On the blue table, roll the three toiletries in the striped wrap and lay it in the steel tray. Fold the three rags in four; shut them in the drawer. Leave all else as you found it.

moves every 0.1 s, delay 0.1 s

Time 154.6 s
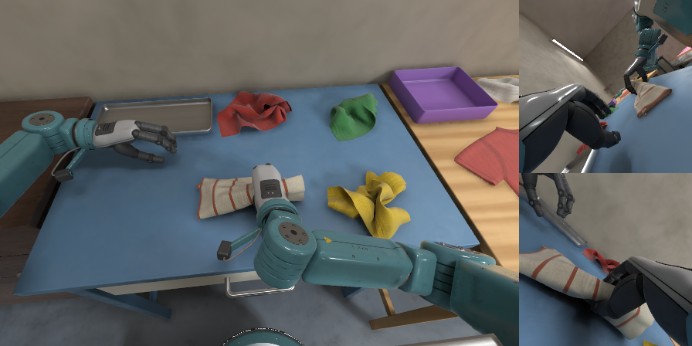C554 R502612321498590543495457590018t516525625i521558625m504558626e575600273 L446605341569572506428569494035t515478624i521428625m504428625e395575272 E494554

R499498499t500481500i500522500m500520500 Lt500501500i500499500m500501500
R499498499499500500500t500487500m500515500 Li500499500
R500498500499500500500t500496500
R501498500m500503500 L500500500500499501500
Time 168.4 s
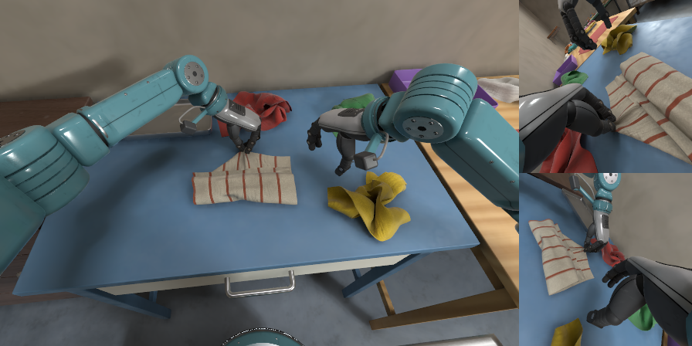C554 R534594329500600500450500587062t515509624i521585626m504585625e606578279 L492615354500600500400500490000t514461625i523450625m505454625e430560295 E494554

L500492495
L500487491
L501484488500501500500
L501482488
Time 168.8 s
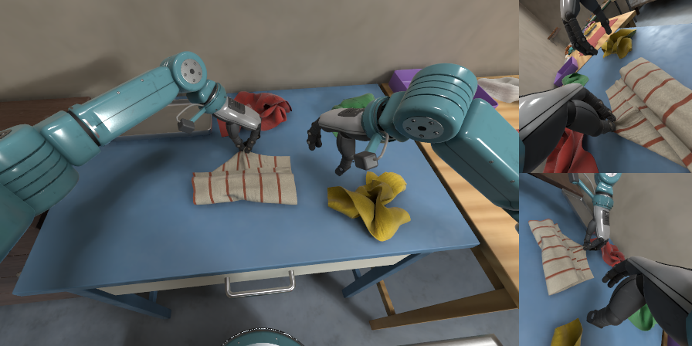C554 R534594329500600500450500587062t515509624i521585625m504585625e606578279 L492611351500600501400500490000t514461625i523450625m505454625e426560295 E494554

L501482488499500500500
L501482488499500500500e488490500
L501482488
L501481488500500499500
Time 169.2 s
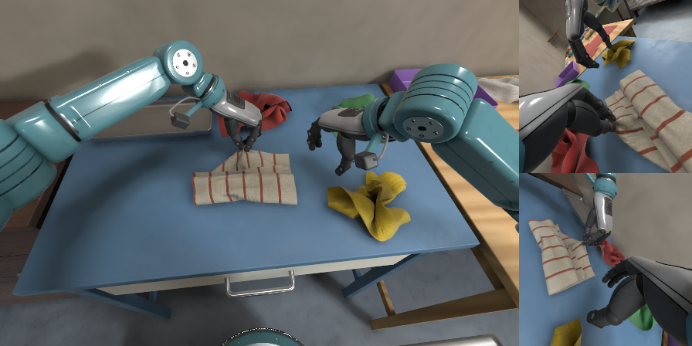C554 R534594329500600500450500586062t515509624i521585625m504585625e606578279 L492603346500600500400500491000t514461625i523450625m505454625e421557294 E494554

L501482487500500497500
L501482488500500496500
L500482488500500496500
L500481488500500496500
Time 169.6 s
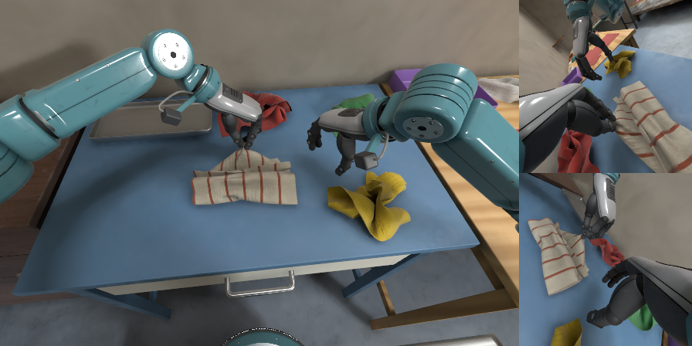C554 R534594329500600500450500586062t515509624i521585625m504585625e606578279 L493596341504600501400504491000t514461625i523450625m505454625e415555293 E494554

L500481489500501496500
L500480493500501494500
L500480496500500493500
L499480498500500492500
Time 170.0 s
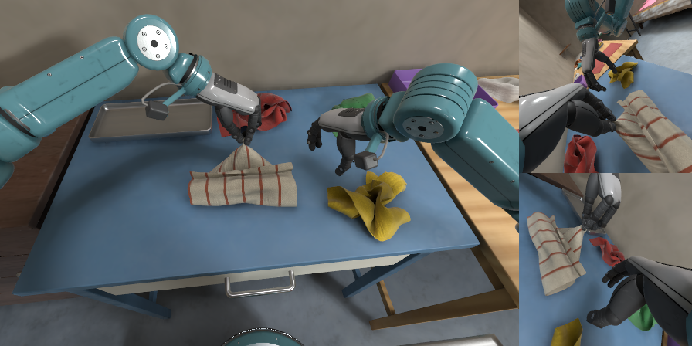C554 R534594329500600500450500586062t515509624i521585625m504585625e606578279 L493587337511599501401511492000t514461625i523450625m505454625e411554292 E494554

L498479500501500491500
L498478500501500491500
L498479500501500491500e492498497
L499479500500500491500
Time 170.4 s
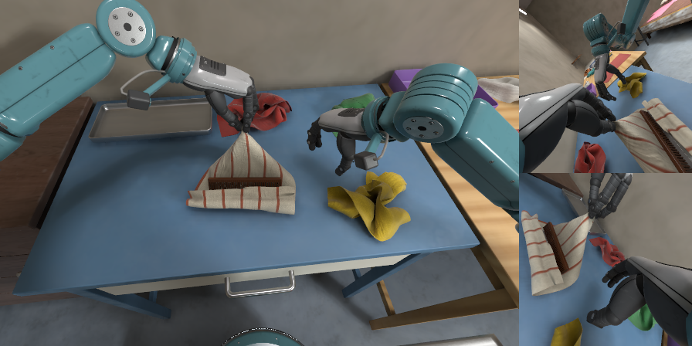C554 R534594329500600500450500586062t515509624i521585625m504585625e606578279 L493578336524597502403524492000t514461625i523450625m505454625e407554290 E494554

L499478500501500491500
L499479500501500491500
L499480500501500492500
L499483500500500493500
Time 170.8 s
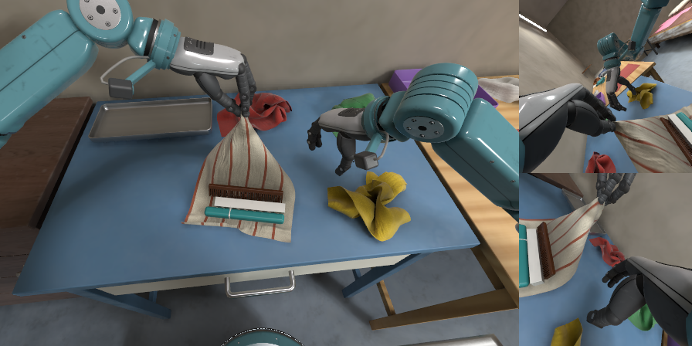C554 R534594329500600500450500586062t515509624i521585625m504585625e606578279 L493569336536593503407536492000t514461625i523450625m505454625e404554288 E494554

L499488500500500495500
L499494500
L500498500500500499500
hold
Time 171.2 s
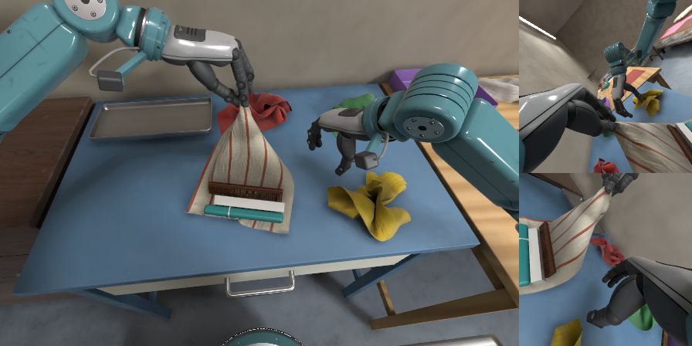C554 R534594329500600500450500586062t515509624i521585625m504585625e606578279 L493564336542591504409542492000t514461625i523450625m505454625e404554288 E494554

hold
hold
hold
hold
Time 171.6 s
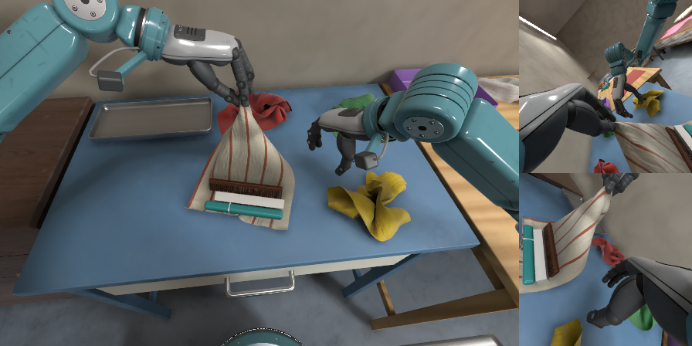C554 R534594329500600500450500586062t515509624i521585625m504585625e606578279 L493564336542591504410542492000t514461625i523450625m505454625e404554288 E494554

hold
hold
hold
hold
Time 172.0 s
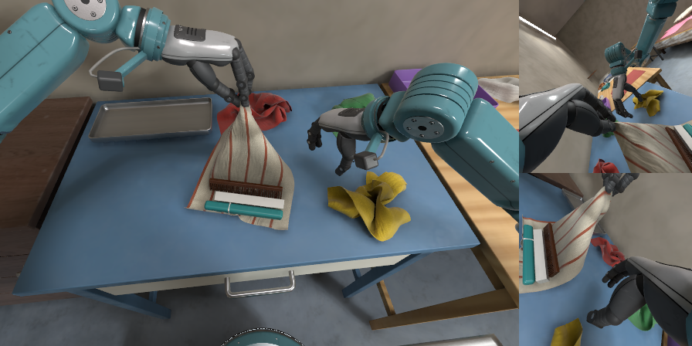C554 R534594329500600500450500586062t515509624i521585625m504585625e606578279 L493564336542591504410542492000t514461625i523450625m505454625e404554288 E494554

hold
hold
R501500503500496500500t500505500i500495500m500495500
R502500507501492501500
R503499511502488502500t500505500i500495500m500495500
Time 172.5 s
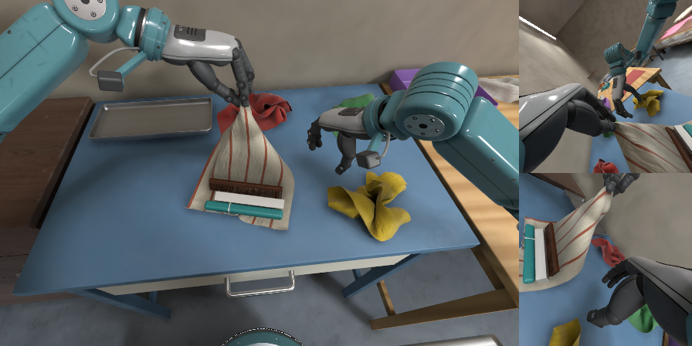C554 R535594330500600500446500584057t515511624i521583626m504583626e606577279 L493564336542591504410542492000t514461625i523450625m505454625e404554288 E494554

R504498514502485503500t500504500m500499500
R504497515502484503500t501511499i500493499m500496499
R504497516503483503500t500502500i500498500m500498500
R504498516503483503500t500497500i500501500m500499500
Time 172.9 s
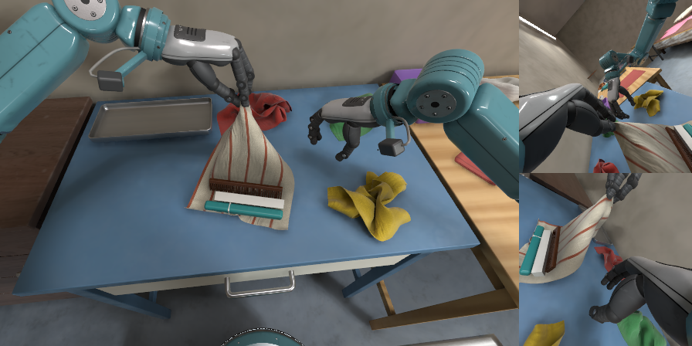C554 R536593336496600503430495571043t516519624i521577625m504578625e609575278 L493564336542591504410542492000t514461625i523450625m505454625e404554288 E494554

R504498516503483503500m500501500
R504498516503484503500m500501500
R504498516503484503500t500499500
R501498517503484504500
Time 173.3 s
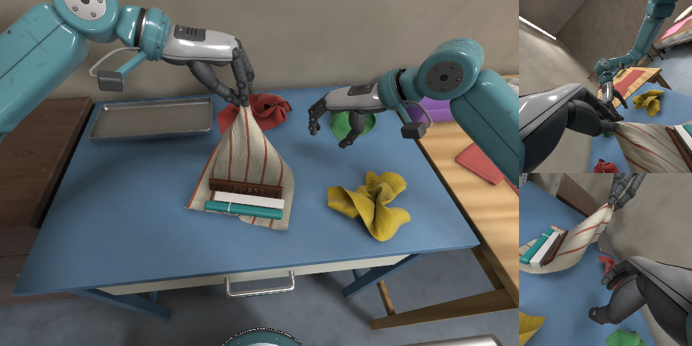C554 R538592343490599505415489551049t515514624i521579625m504579625e608573280 L493564336542591504410542492000t514461625i523450625m505454625e404554288 E494554

R498497520502484506500
R496497522502485508500
R494498523503486509500
R492498523503486509500
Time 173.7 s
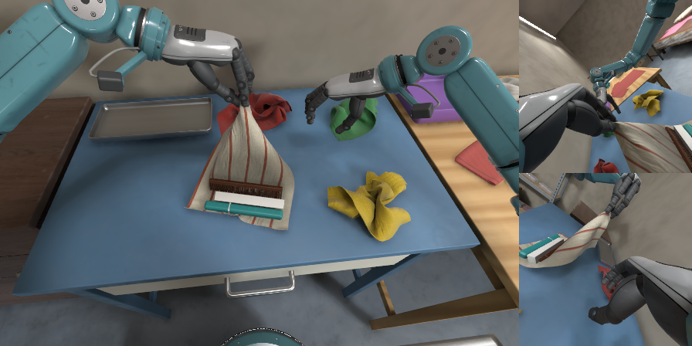C554 R536591351479598505407478530049t515514624i521579625m504579625e603573285 L493564336542591504410542492000t514461625i523450625m505454625e404554288 E494554

R492498524502486509500
R492498524502486509500
R492498523503487509500
R494498519502489508500
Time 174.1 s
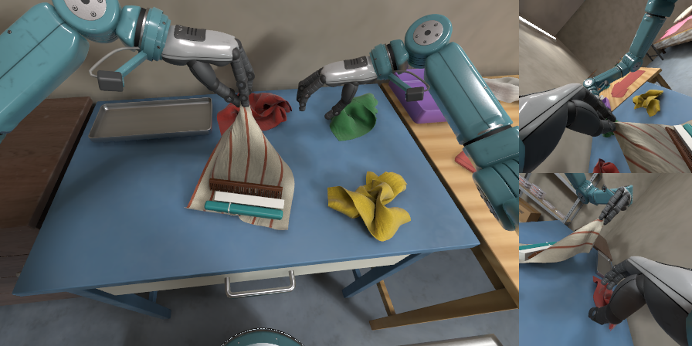C554 R532590361464593502407464510049t515514624i521579625m504579625e592571294 L493564336542591504410542492000t514461625i523450625m505454625e404554288 E494554

R496499514501492505500
R498500507501496502500
hold
hold
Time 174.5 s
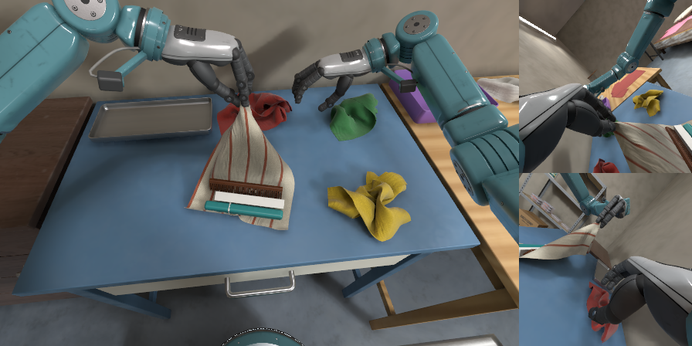C554 R530589366458591500409458500049t515514624i521579625m504579625e583566301 L493564336542591504410542492000t514461625i523450625m505454625e404554288 E494554

R500500501500500500500
R500500501
R497501499500500501500t500503500i500499500m500499500
R493503497500501502500t500511499i500493499m500497499
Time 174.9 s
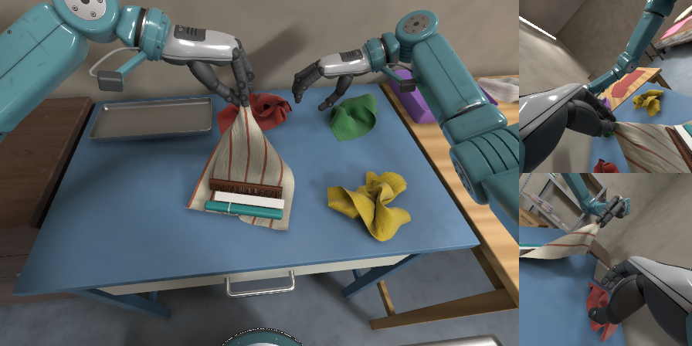C554 R530589366458591500409458499049t515514624i521579625m504579625e583566301 L493564336542591504410542492000t514461625i523450625m505454625e404554288 E494554

R487505495500501503500t500503500i500498500m500499500
R481507492500502505500t501511498i500493499m500496499
R477508491500502506500t500496501i500501501m500499501
R477509491500502506500
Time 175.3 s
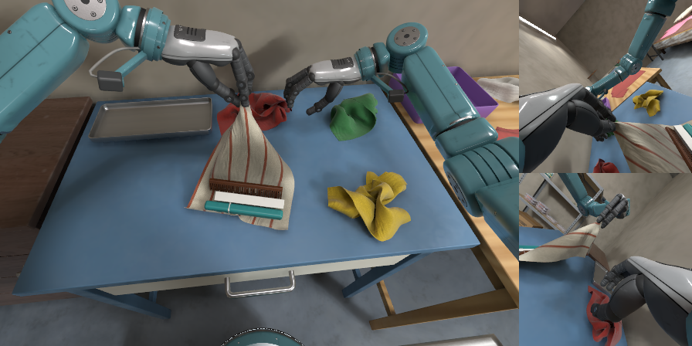C554 R524592363453588501412453502036t516524623i521573625m504576625e582570299 L493564336542591503410542492000t514461625i523450625m505454625e404554288 E494554

R477508491500502506500
R477509491500502506500t500498500
R479508492500501506500
R484506494500501505500
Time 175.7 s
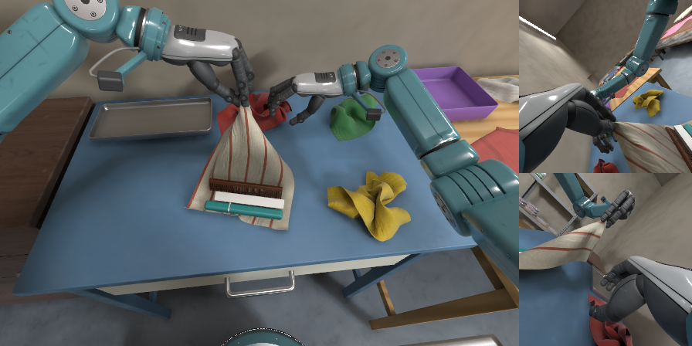C554 R513595360446584502416446504043t515518625i521576626m504576626e580578295 L493564336542591503410542492000t514461625i523450625m505454625e404554288 E494554

R490503496
R495501498
hold
hold
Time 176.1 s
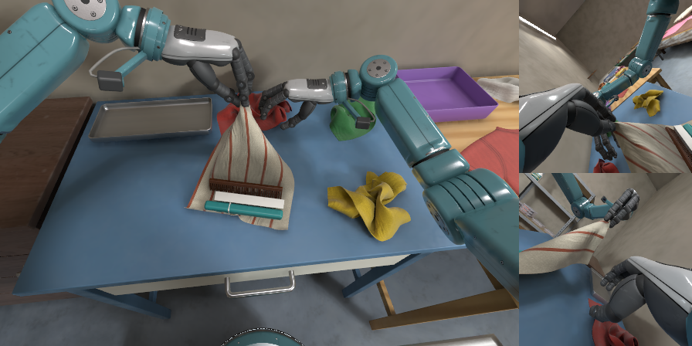C554 R509596359443582503418443504043t515518624i521576626m504576626e578581293 L493564336542591504410542492000t514461625i523450625m505454625e404554288 E494554

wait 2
R495499498t500503500i500496500m500496500
R489498495t500505500i500495500m500494500e501501499
R483496492t500502500i500498500m500499500
R479495491t500508499i500494499m500497499
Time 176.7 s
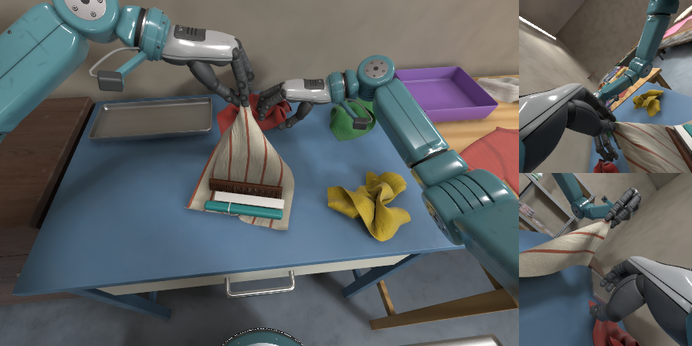C554 R507596358443582503418443504038t515520624i521572626m504573626e578581293 L493564336542591503410542492000t514461625i523450625m505454625e404554288 E494554

R476494489501500501500t500502500i500499500m500498500
R477494489t500505499i500496499m500497499
R481495489t500499500i500501500m500499500
R486496488
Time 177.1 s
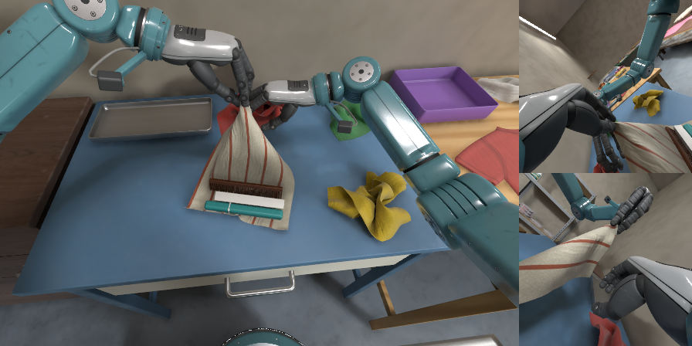C554 R498593353443582503418442504030t515524624i521569625m504570625e576583292 L493564336542591503410542492000t514461625i523450625m505454625e404554288 E494554

R493497486m500501500
R498498485
R500498485
R501498486
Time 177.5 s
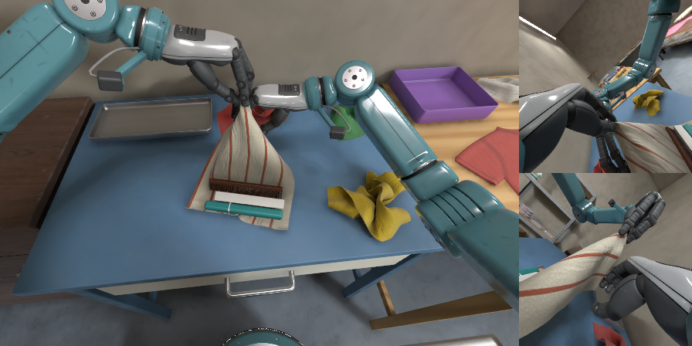C554 R494592348442582504418442504031t515524624i521570625m504570625e577586290 L493564336542591504410542492000t514461625i523450625m505454625e404554288 E494554

R501498489
R501499491
hold
hold
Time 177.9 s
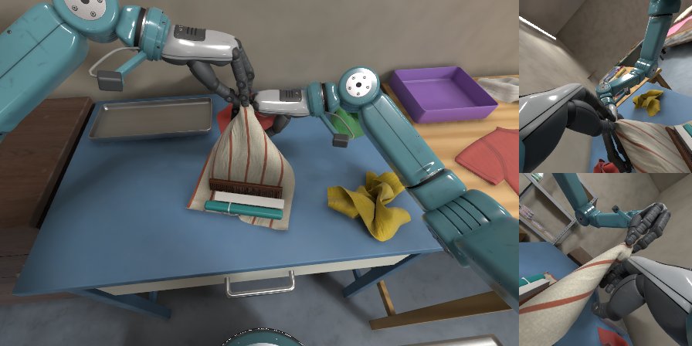C554 R494591343442582504418442504031t515524624i521570625m504571625e580587287 L493564336542591503410542492000t514461625i523450625m505454625e404554288 E494554

hold
hold
hold
hold
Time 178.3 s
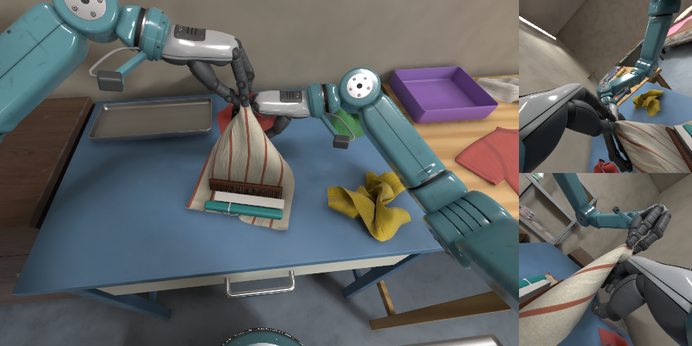C554 R494591342442582504418442504031t515524624i521570625m504571625e580588287 L493564336542591503410542492000t514461625i523450625m505454625e404554288 E494554

Ri500499500
Rt500504500i500495500m500496500
hold
Rt500504500i500495500m500496500
